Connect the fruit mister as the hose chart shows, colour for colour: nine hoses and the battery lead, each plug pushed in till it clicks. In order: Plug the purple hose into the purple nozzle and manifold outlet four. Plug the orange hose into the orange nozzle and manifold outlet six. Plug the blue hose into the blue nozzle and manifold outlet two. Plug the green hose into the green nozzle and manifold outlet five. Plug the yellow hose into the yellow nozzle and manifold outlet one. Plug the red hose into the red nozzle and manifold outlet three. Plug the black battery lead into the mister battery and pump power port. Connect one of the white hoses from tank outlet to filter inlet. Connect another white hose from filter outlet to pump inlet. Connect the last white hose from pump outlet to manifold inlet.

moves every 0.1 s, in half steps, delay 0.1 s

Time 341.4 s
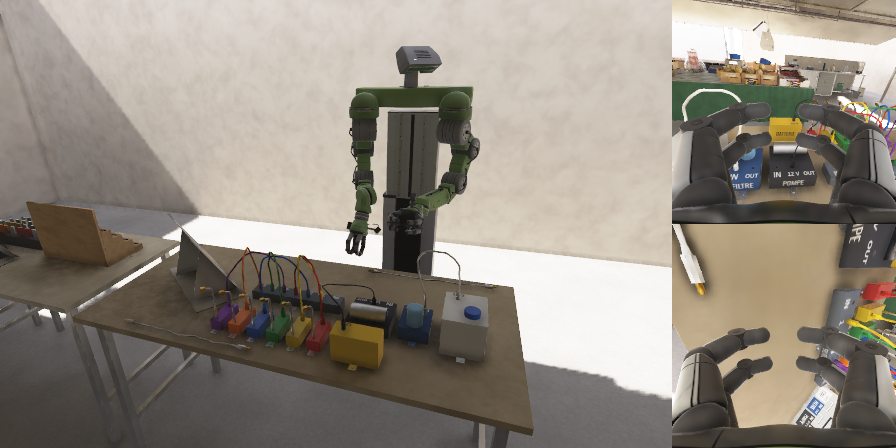C522 R511678605476585454474449418026t518479631i518521631m482521631r482479631e528628711 L548628562451495413413493549026t518521631i518479631m482479631r482521631e627625675

R505500503 L475482492508520495500
L476480493508520495500
R504500505 L473478495508522495500e484466483
L472480492511522493500
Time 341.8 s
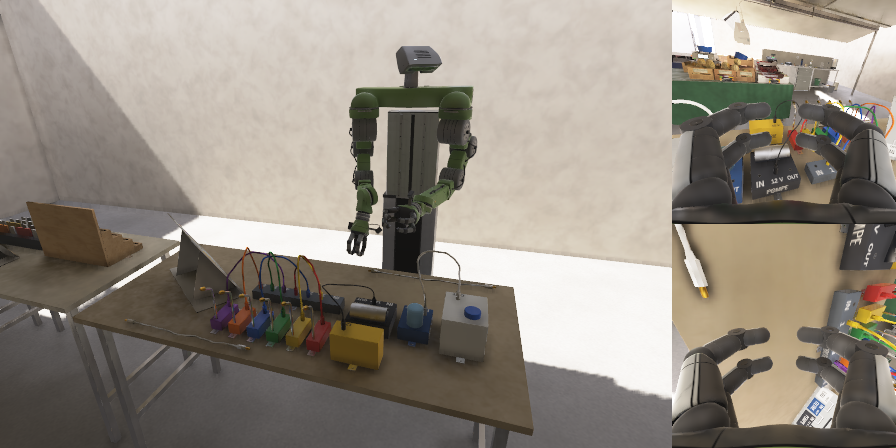C522 R512678605476585454474449418026t518479631i518521631m482521631r482479631e528628711 L542625560439500421421492561026t518521631i518479631m482479631r482521631e624616672

R507500504 L461478483521532480500
R510500503 L453468474530542474500
R513504506 L453462469531546468500
R513504506 L461454472531548465500
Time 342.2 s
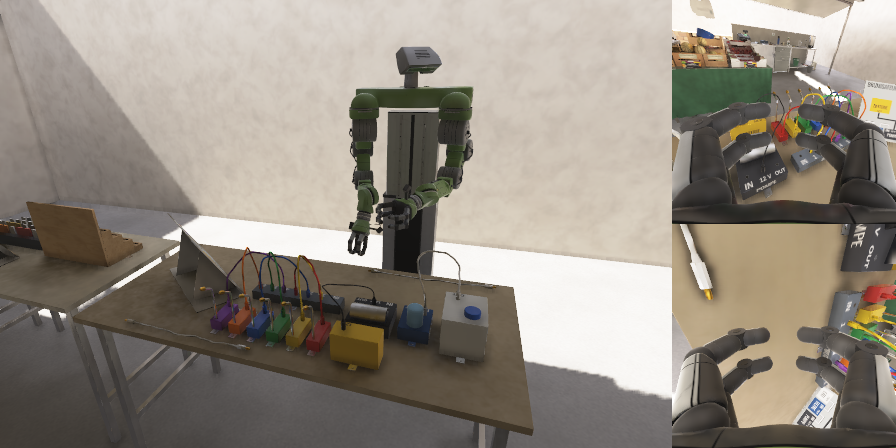C522 R513679606476585454474449418026t518479631i518521631m482521631r482479631e528628712 L533620557423520440437491577026t518521631i518479631m482479631r482521631e617614659

R512502507501500498500 L488448474528546461500
R514502508504500498500 L516450477525546459500
R516502508508502495500 L542460486520544456500
R516502508510502495500 L556472492516544454500
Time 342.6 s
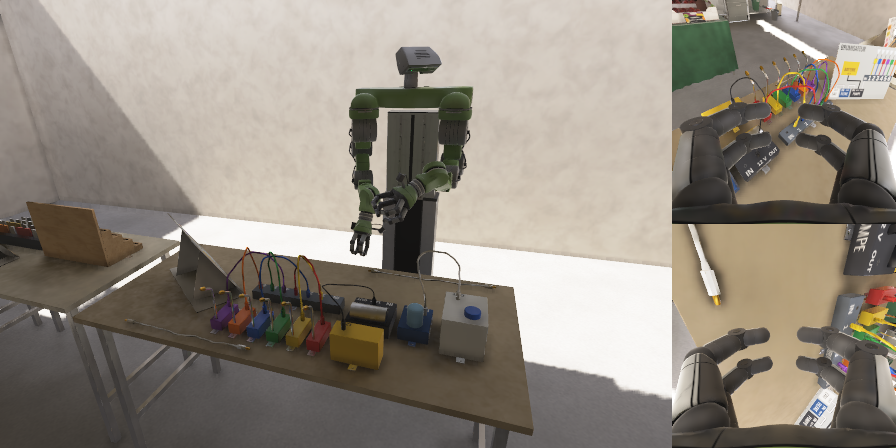C522 R516680607477587455473450417026t518479631i518521631m482521631r482479631e528628712 L532612552418551472462489592026t518521631i518479631m482479631r482521631e609601635

R515502507511502493500 L560482497513544452500
R514502508511502493500 L559490499509546451500
R512502507511502493500 L557496499504546451500
R513502506511502493500 L552502503501544449500
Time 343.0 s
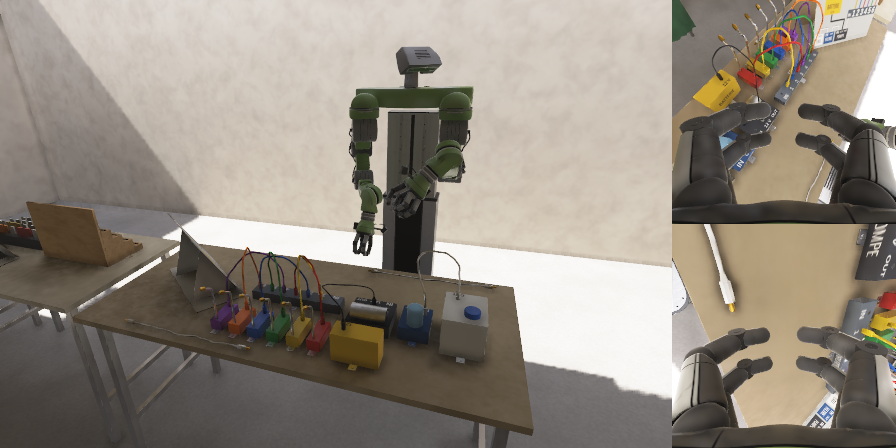C522 R519680609480591463470458414026t518479631i518521631m482521631r482479631e528627709 L545610551436577500488490599026t518521631i518479631m482479631r482521631e606584619

R511502505511504493500 L550506507497542447500
R512502507511502493500 L550512507493540446500
R512502507511502493500 L551518508487536448500
R512502507512502496500 L552524511483534447500
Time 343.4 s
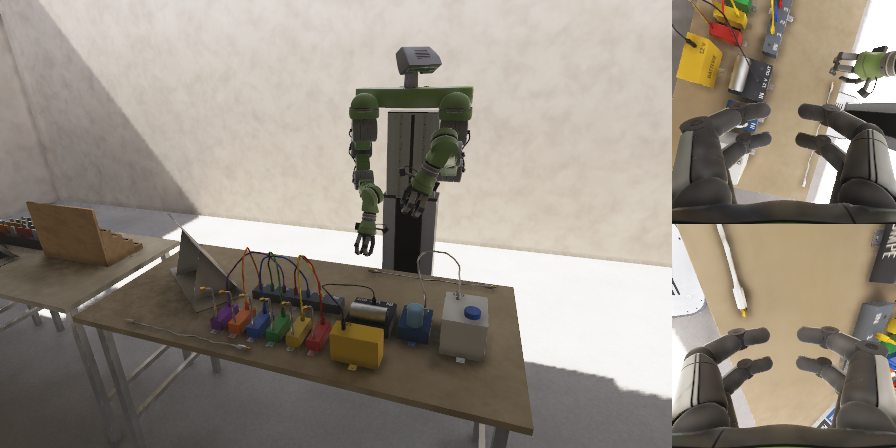C522 R522681610484594471467467412026t518479631i518521631m482521631r482479631e528626705 L557613551470595511513493599026t518521631i518479631m482479631r482521631e601576614

R512502507512502496500 L555530513477528449500
R513500506513500494500 L563540515477522453500
R513502506513500494500 L578558517484514472500
R513502506512500496500 L592572518
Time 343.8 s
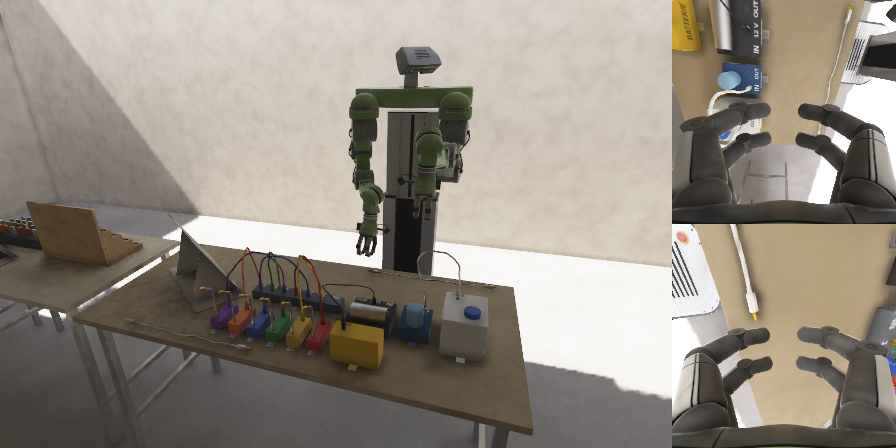C522 R524682611488597480465476409026t518479631i518521631m482521631r482479631e528625700 L571620553504600499529500596026t518521631i518479631m482479631r482521631e600584621

R513502506512500496500 L600582521
R513500506512500496500 L599584523
R513502506511498497500 L596584528501500498500
R513502506511498497500 L593584531
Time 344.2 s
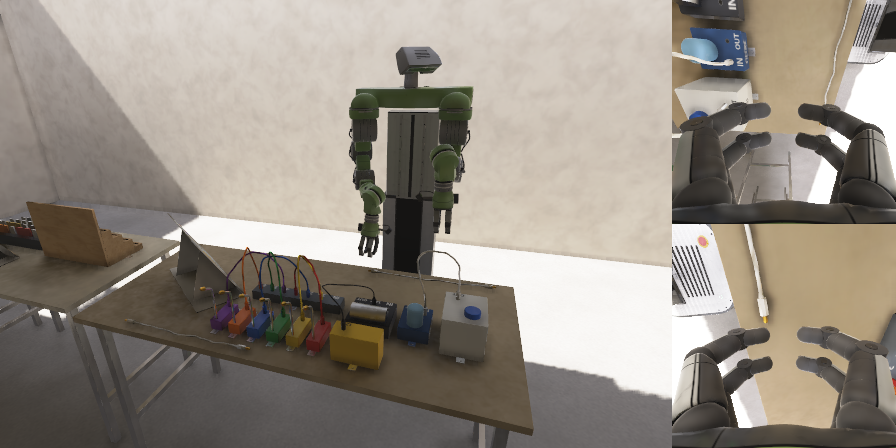C522 R527682612490599488464485408026t518479631i518521631m482521631r482479631e528623696 L591636557505600498531501595026t518521631i518479631m482479631r482521631e611600630

R510504506511498497500 L591584535
R510502506508498498500 L592582537
R510502506507498497500 L592582537
R510500506507498497500 L591582539
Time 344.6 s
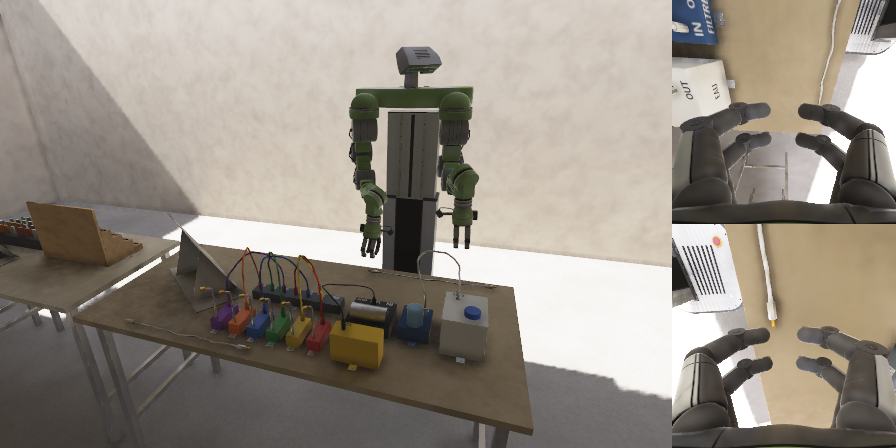C522 R529683613492600495466492406026t518479631i518521631m482521631r482479631e529623694 L611654564506600498530500595026t518521631i518479631m482479631r482521631e618614640

R507500504505498499500 L590582541
R507500504505496499500 L587580541
R507502504505496499500 L579574539
R506502506504498500500 L569564537
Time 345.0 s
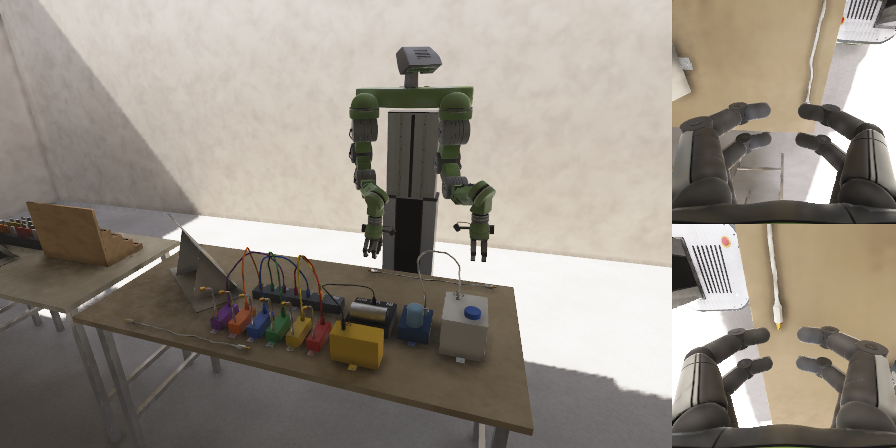C522 R531684614493600499468497405026t518479631i518521631m482521631r482479631e529622692 L629671572505600498531500595026t518521631i518479631m482479631r482521631e623624650

R504502505503498499500 L556552532
R505500503503498499500 L547542526
R505500503503498499500 L537532520
R505500503 L526524516
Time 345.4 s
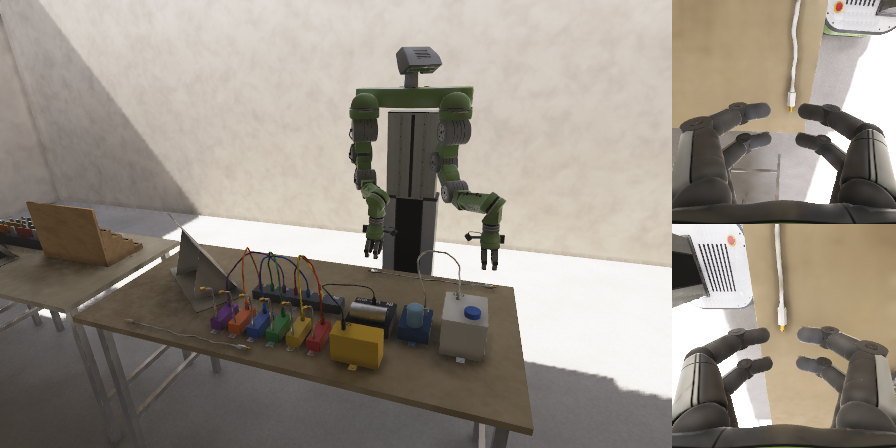C522 R532684615493600501469499405026t518479631i518521631m482521631r482479631e529622691 L640681577505600498531500595026t518521631i518479631m482479631r482521631e624628654

L514514511
hold
hold
hold
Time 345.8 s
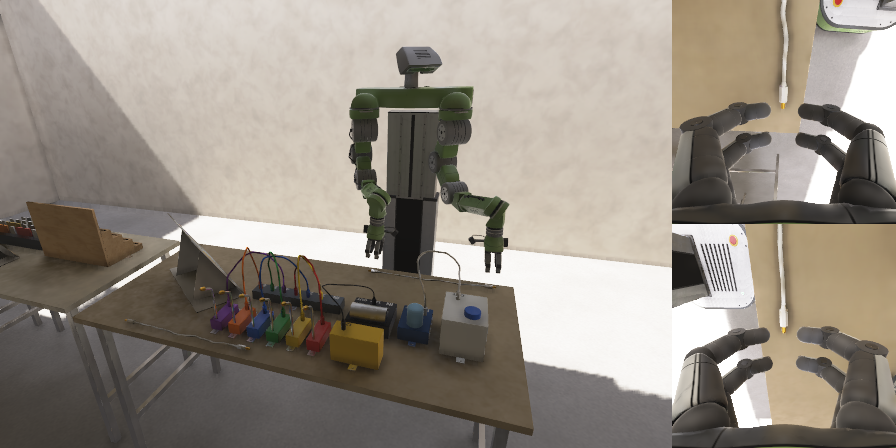C522 R533684615494600502469500405026t518479631i518521631m482521631r482479631e529622691 L644684579506600498531500595026t518521631i518479631m482479631r482521631e624629655

hold
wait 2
L497498501
hold
hold
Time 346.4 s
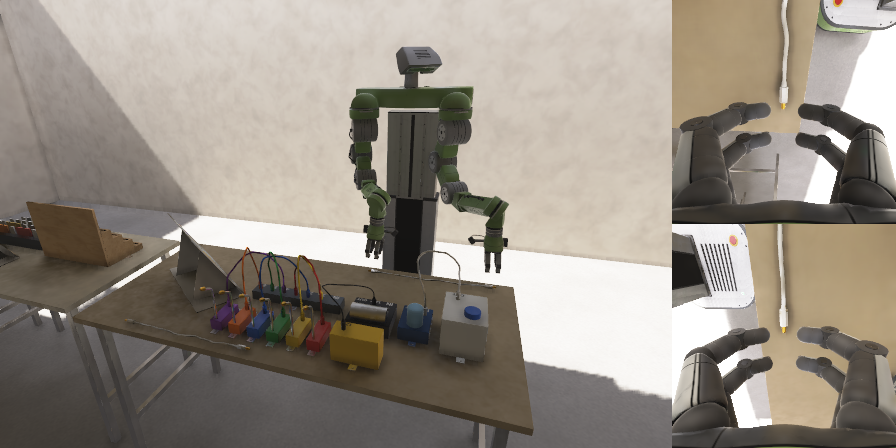C522 R533684615494600502469500405026t518479631i518521631m482521631r482479631e529622691 L643684579506600498530500595026t518521631i518479631m482479631r482521631e624629655

R501502503e501490498 L499500502e500490500
R506518501e500496496 L493516503e500488500
R513536498e501498498 L487534506e497508510
R519556495500500500500 L479556511
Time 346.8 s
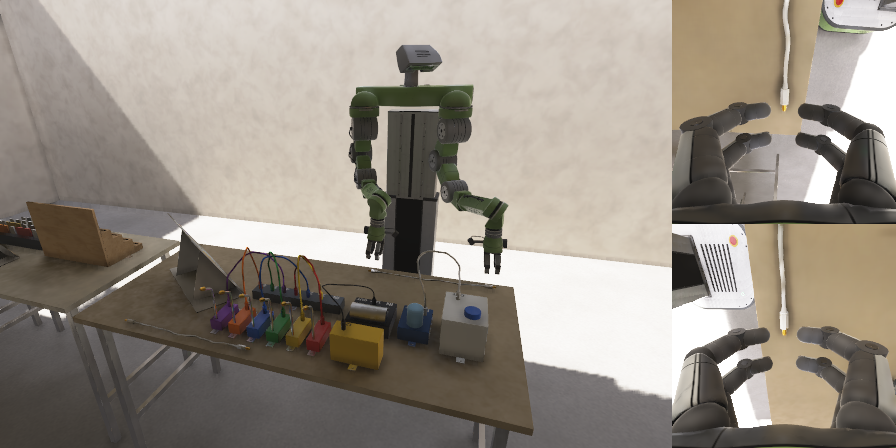C522 R534687615493600502469500405026t518479631i518521631m482521631r482479631e529621690 L642686579506600498530500595026t518521631i518479631m482479631r482521631e624628655

R523564493 L478564510498502499500
R520564494 L480564509
R515556498t500504500i500497500m500497500r500503500 L484556507t500495500i500503500m500503500r500497500
R509544501t500506500i500495500m500495500r500505500 L492542505t500493500i500505500m500506500r500495500
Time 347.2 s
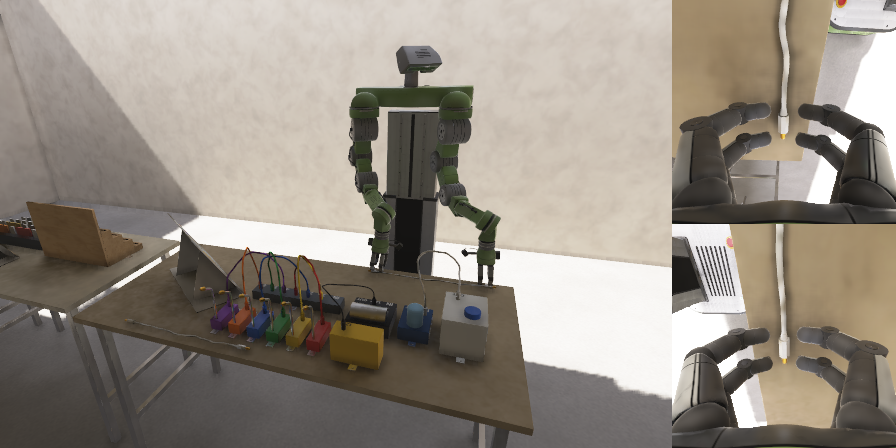C522 R538701613493600503469500405025t518480631i518520630m482520631r482479631e530625686 L638701581506600498531500595025t518520631i518479631m482479631r482521631e623633658

R503530502m500495500r500505500 L497530505i500505500r500495500
R501516503t500504500i500495500m500495500r500505500 L498514503i500505500m500506500r500495500
Ri500495500m500495500r500505500 Lt500498500i500505500m500506500r500495500
Rm500495500r500505500 Lt500498500i500505500m500506500r500495500
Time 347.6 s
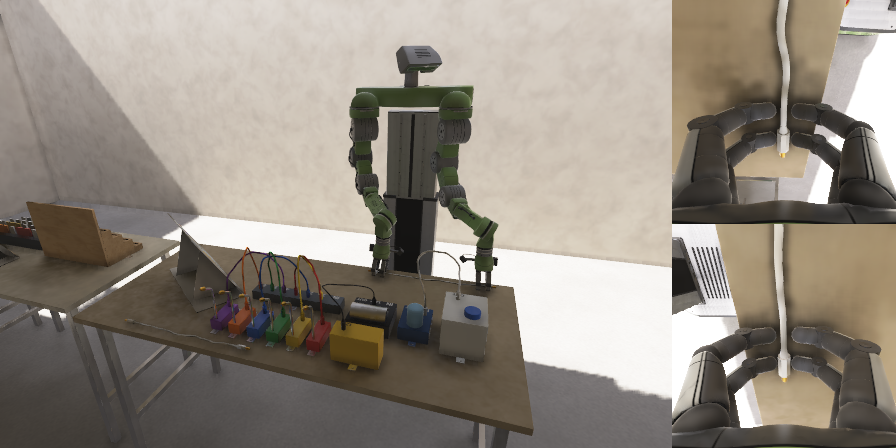C522 R539705613494600502469500405012t518486630i518514630m482514631r482485631e531626686 L638705581506600498531500595013t518514631i518485631m482486631r482515631e623634658

Rt500502501i500496501m500499500r500506500 Lt500497500i500505500m500501500r500497500
Rt500503500i500496500r500500499 Lt500496500i500505500m500500499r500500499
R498502503t500503500i500495500 Lt500496500i500505500
Rt500504500i500495500 Lt500496500i500505500
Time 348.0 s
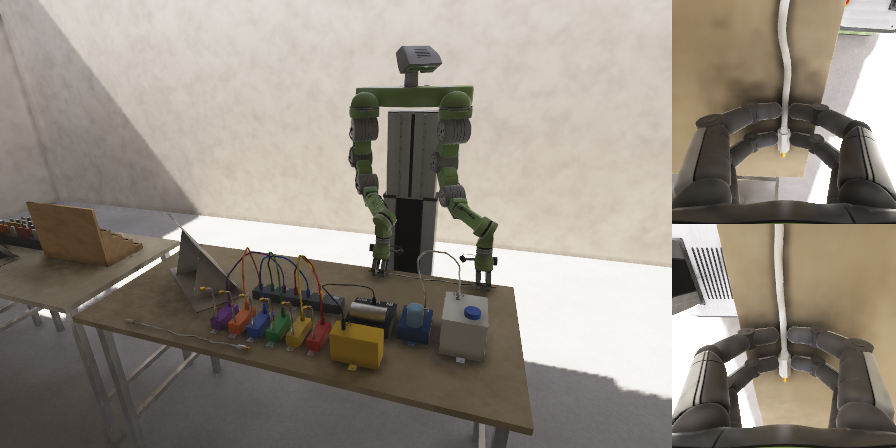C522 R539705613494600502469500405005t518489630i518510630m482514631r482486631e531626686 L638705581506600498531500595004t518511631i518490631m482486631r482515631e623634658

Ri500495500 Lt500496499i500506499
Rt500504500i500495500 Lt500495499i500506499
Rt500499500i500499500 Lt500496497i500507496m500507497r500494497
Rt500506496i500489493m500487493r500512494 Lt500489491i500518487m500518489r500482490
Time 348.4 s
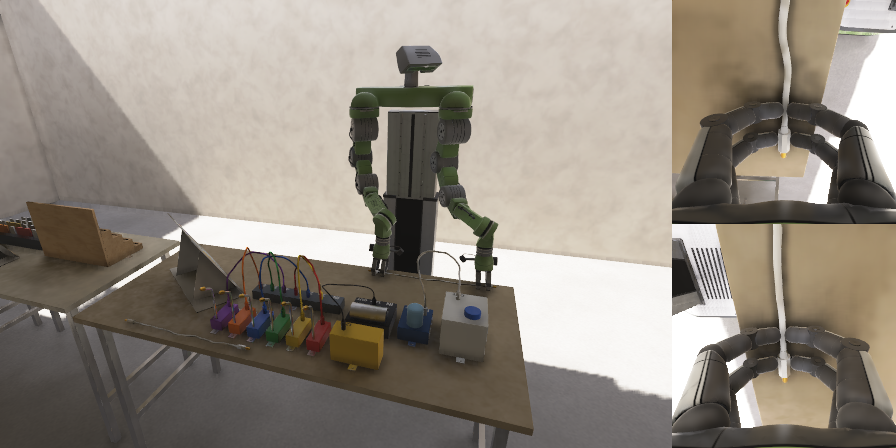C522 R539705613494600501469499405002t518490631i518508631m482514631r482485631e531626686 L638705581506600498531500595002t518509632i518492632m482487631r482514630e623634658

Rt500513490i500479484m500477485r500522486 Lt500482485i500527477m500527480r500474481
Rt500519486i500473477m500472478r500528479 Lt500481484i500528475m500527478r500473479
Rt500518487m500473479 Lt500481485i500528476m500527479r500473480
Ri500474479m500474480r500527480 Li500528477
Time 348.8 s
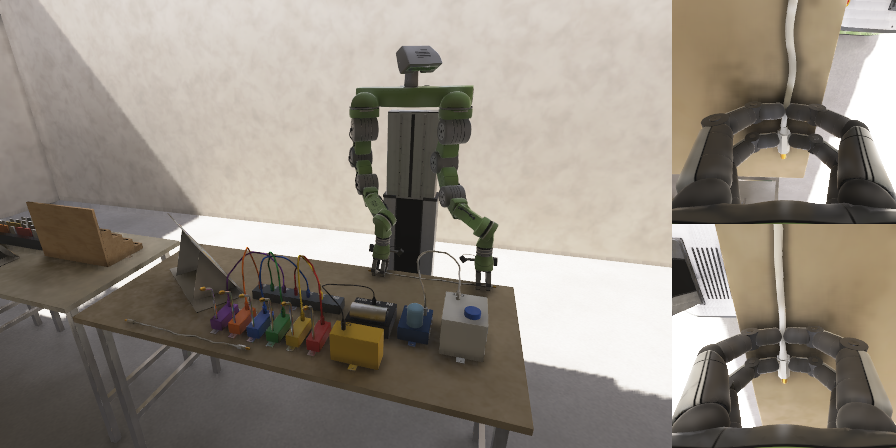C522 R539705613494600502469500405000t518491629i518507629m482511629r482487629e530626686 L638705581506600498531500595000t518509630i518493630m482488630r482512629e623634658

Ri500474480
R499498502 L499496502
R503482499 L495482501
R508462495 L487464502
R508444486498504496500 L474452496497500505500
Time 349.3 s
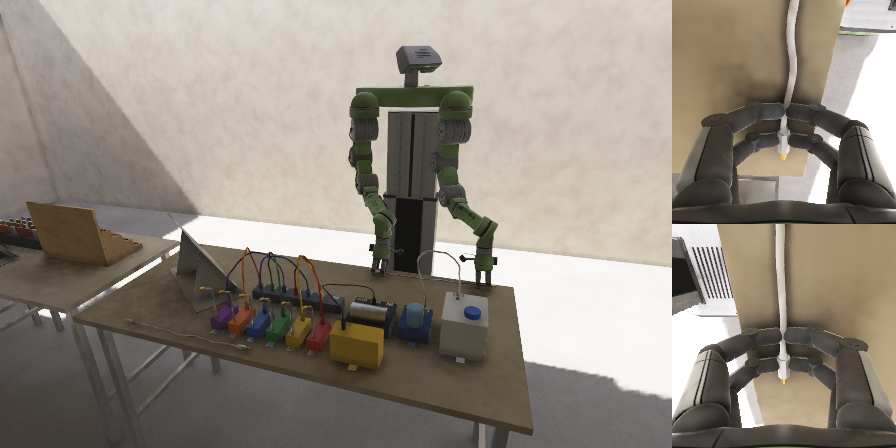C522 R539703613494600502470500405000t518492629i518507629m482511629r482488629e531625686 L637703581506600498531500595000t518508630i518493630m482488630r482512629e622633659

R507432474494510491500 L456448485492498509500
R498430461484522483500 L434464467483496520500
R489434449473532474500 L416486449475496529500
R481442446467538470500 L405496440471494536500
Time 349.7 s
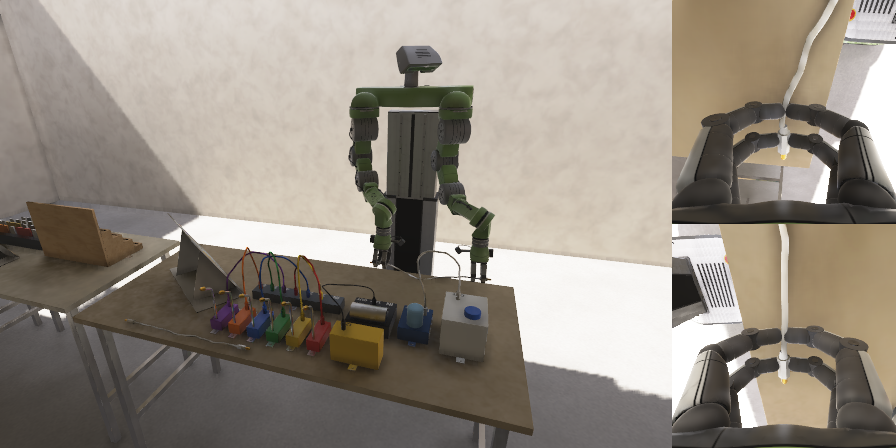C522 R540690606502600494459495409000t518491629i518507629m482511629r482488629e529621687 L626694576497599489529511595000t518508630i518493630m482488630r482512629e622632659

R478450447462540470500 L400494437470492538500
R475456449460538473500 L398486438469490540500
R473460453459538475500 L396480444471488541500
R471466452455536477500 L396470448471488543500
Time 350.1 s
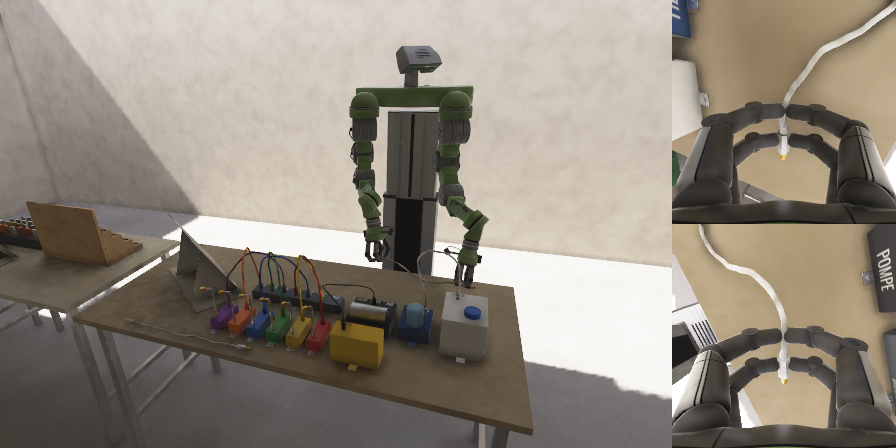C522 R537681595516594470437486424000t518491629i518507629m482511629r482488629e528622691 L607693563476593471519534592000t518508630i518493630m482488630r482512629e621633659

R470470453452536478500 L396462451473486544500
R468474452451536480500 L398454456475484545500
R466476451450534482500 L397448461474482547500
R465482450449534483500 L399440466474480550500
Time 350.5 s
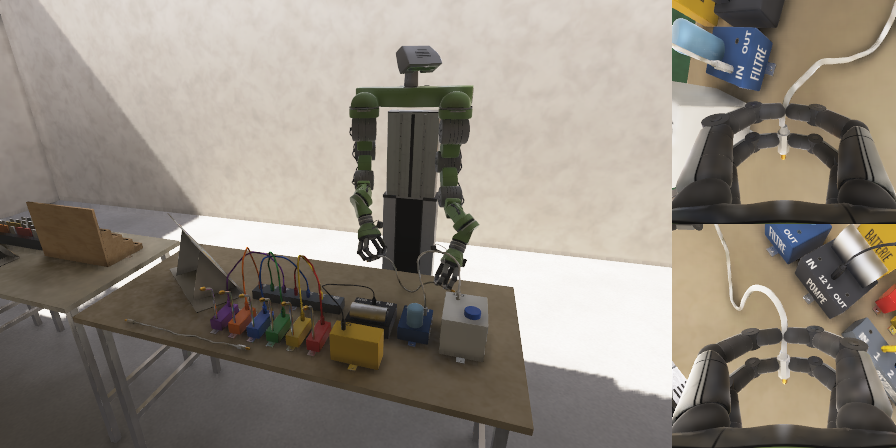C522 R530673584518576438417478449000t518492629i518507629m482511629r482488629e528625699 L585686552455575452497553585000t518508630i518493630m482488630r482512629e621635659

R463484449449534483500 L403436471478480552500
R459486452449534483500 L413430477479476553500
R454488453449534483500i500473479 L424432482483474555500
R443490458451538484500 L441436485486472554500
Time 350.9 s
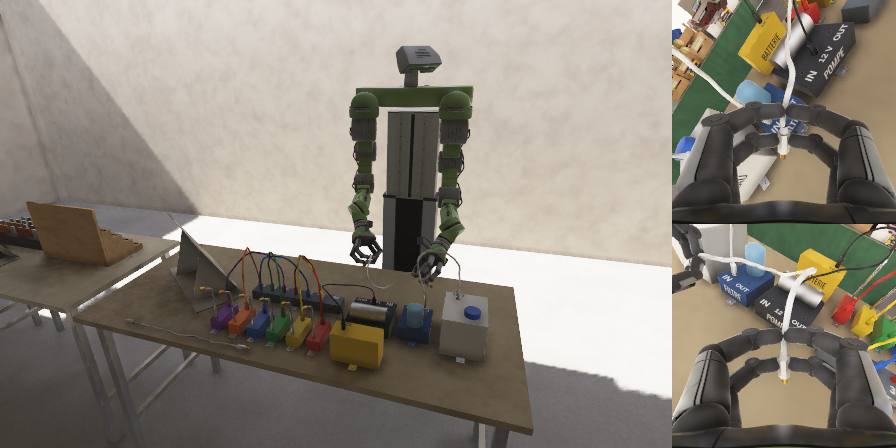C522 R522669572508548413405477479000t518492629i518507629m482511629r482488629e528631703 L565672545442548434465558573000t518508630i518493630m482488630r482512629e620637661

R436492463454540486500 L457442486488470554500
R443494475464532490500e496480465 L475456492492474544500
R458494484476522493500 L489472495495480532500e500502504
R461494490485520493500 L495480497497484524500
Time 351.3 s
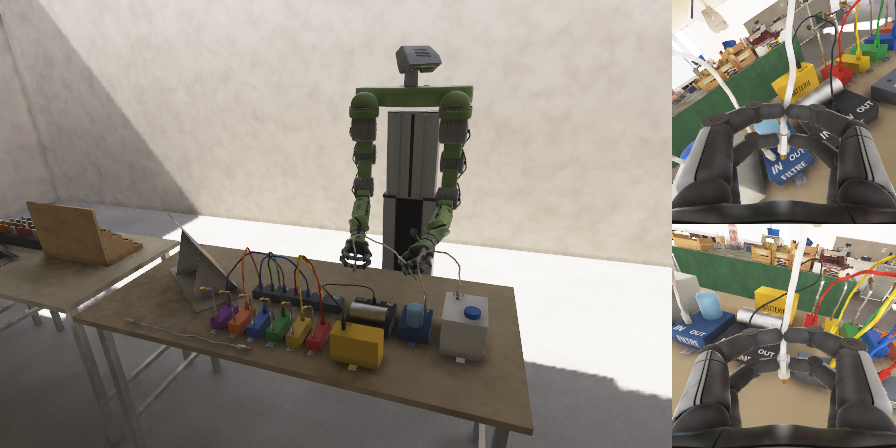C522 R510666563488520403401486509000t518492629i518507629m482511629r482488629e528633698 L555660541444522420433545559000t518508630i518493630m482488630r482512629e619638662

R460498492487520494500 L496484500496484521500
R457494490487522494500 L500480500498480527500
R446494488488526493500 L506480501500472538500t500482486
R439492489491528492500 L515482502502464546500
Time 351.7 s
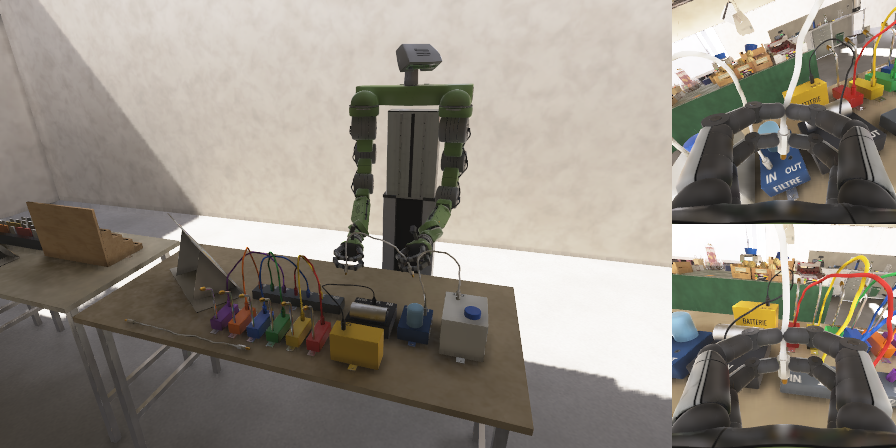C522 R500664561473510404404494527000t518492629i518507629m482511629r482488629e526626689 L555655540454509412417530547000t518508630i518493630m482488630r482512629e618632662

R444496492491524495500 L524494507504460547500e490464494
R459496494492518498500 L527504509507464539500e491488495
R480498497495510497500 L516506508504480521500e495496497
Le497498498
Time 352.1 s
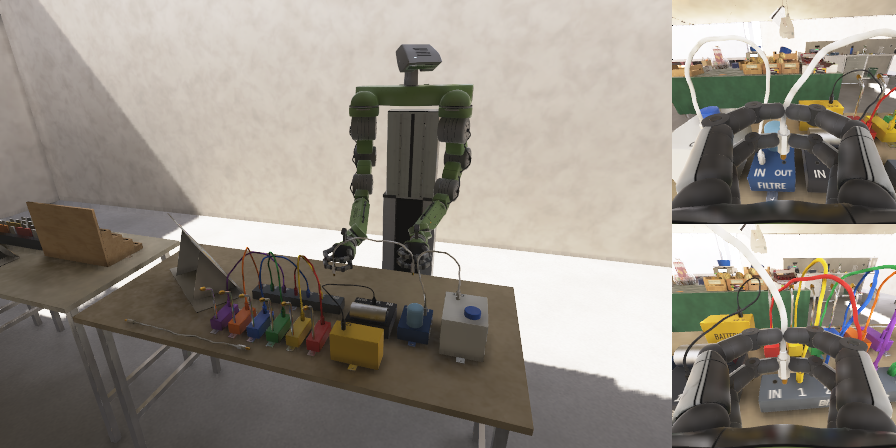C522 R489664559459505409409499541000t518492629i518507629m482511629r482488629e525625683 L560654541475502403403501525000t518508630i518493631m482488630r482512629e617627661

hold
L502496501
hold
hold
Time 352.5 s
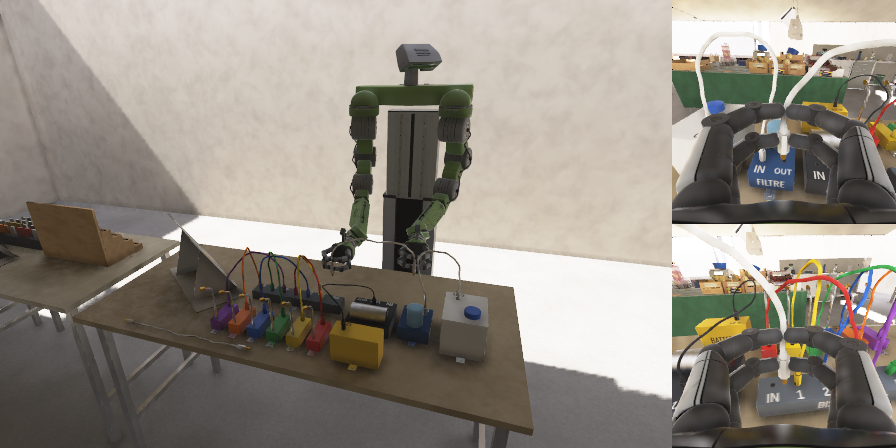C522 R489664559458505409409500542000t518492629i518507630m482511629r482488629e525625683 L560654541476501403403501524000t518508630i518493631m482488630r482512629e617627661

L502498501
hold
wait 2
R501506503e499498495 L501506503e500508500
R501522503e498508492 L501520503e498518499
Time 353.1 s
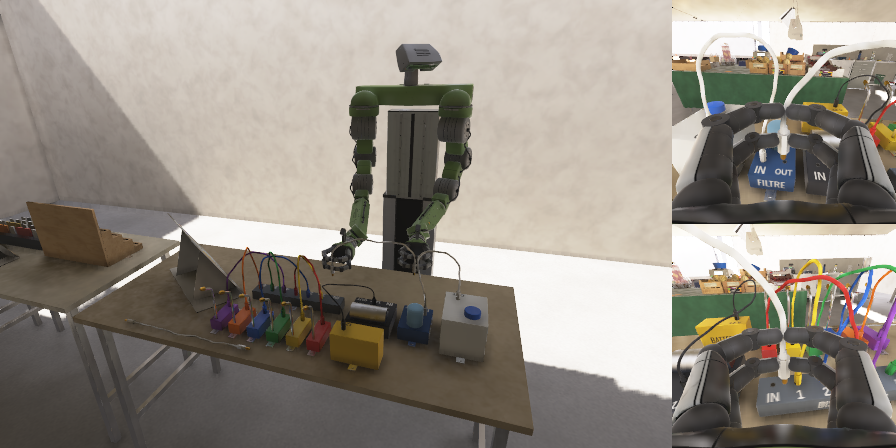C522 R489664559458505409409500542000t518492629i518507630m482511629r482488629e526625683 L560654541476501403403501524000t518508630i518493631m482488630r482512629e617627661

R502532501e500522493 L501532503e498526499
R500530500e500528496 L502532501e500530500
R500524500e500528500 L502526501e500530500
R501528503e500530500 L501528503e500530500
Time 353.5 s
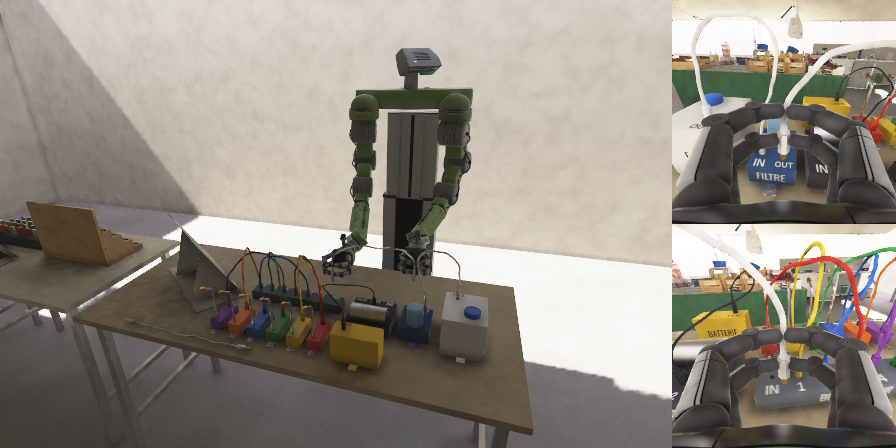C522 R489671558458506409409500542000t518492629i518507630m482511629r482488629e525630682 L560661541476501403403501524000t518508630i518493631m482488630r482512629e617633661

R501528503e500530500 L501528503e500530500
R501528503e500530500 L501528503e500530500
R500526500e500530500 L502526501e500528500
R502526501e500530500 L501528503e500528500
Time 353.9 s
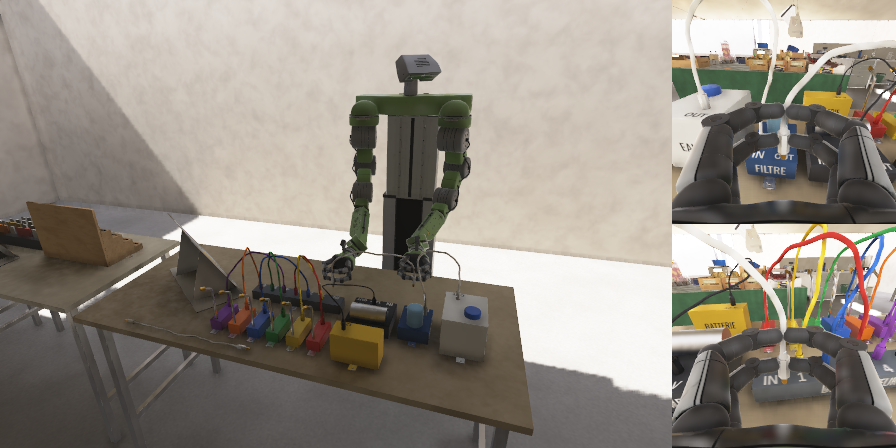C522 R489677559458506409409500542000t518492629i518507630m482511629r482488629e525636682 L560668541476501403403501524000t518508630i518493631m482488630r482512629e617640661

R502516501e501522503 L502518501e501524503
R501506503e501512503 Le501514503
Re500502500 L501498503
Re500500500 Le500500500
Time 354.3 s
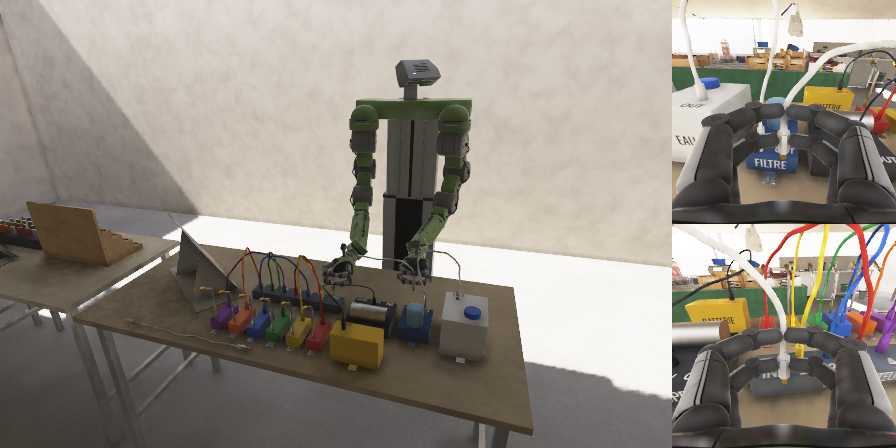C522 R489679558458505409409500542000t518492629i518507630m482511629r482488629e525639683 L560670541476501403403501524000t518508630i518493631m482488630r482512629e617643661

hold
hold
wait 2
R499494502 L496500484
R499490502 L490500466499500502500
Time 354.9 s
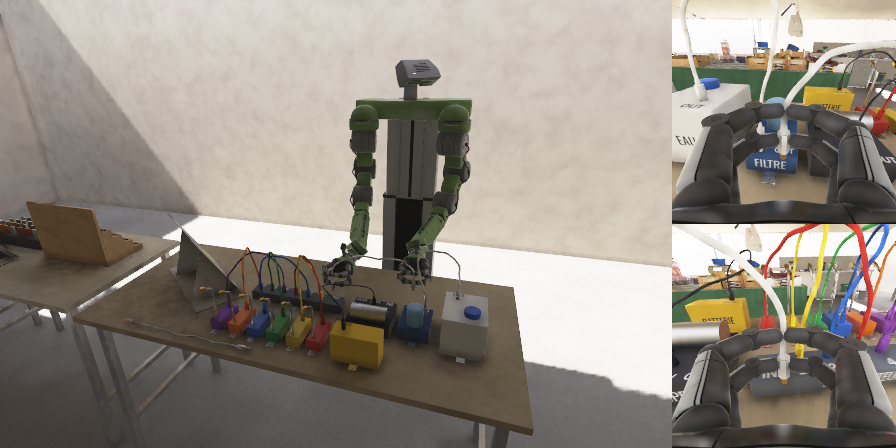C522 R489679559458506409409500542000t518492629i518507630m482511629r482488629e525639683 L560670541476501403403501524000t518508630i518493631m482488630r482512629e616643660

R499490502 L485502448
R500492500 L482510442499500502500
R500494500499500502500 L480516444
R500494500 L486520454
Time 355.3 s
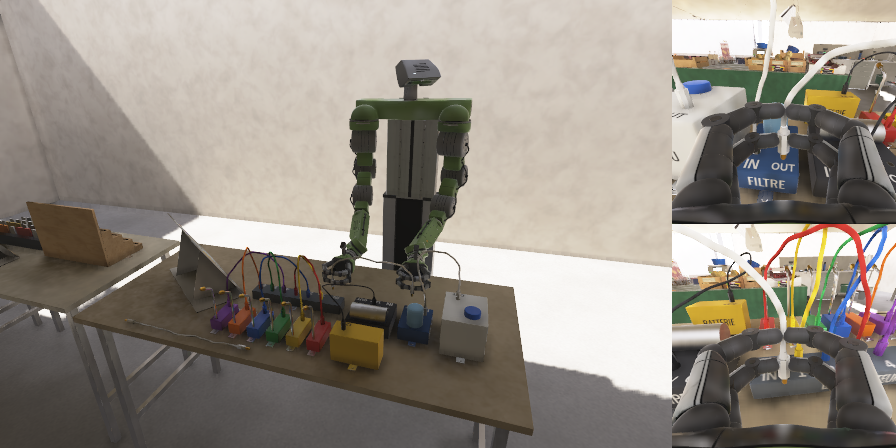C522 R488678558458506409409500542000t518492629i518507630m482511629r482488629e525639683 L557671529476500403403500524000t518508630i518493631m482488630r482512629e610645650

R501496503 L493520470
L497518482
L499512495500500500500
hold
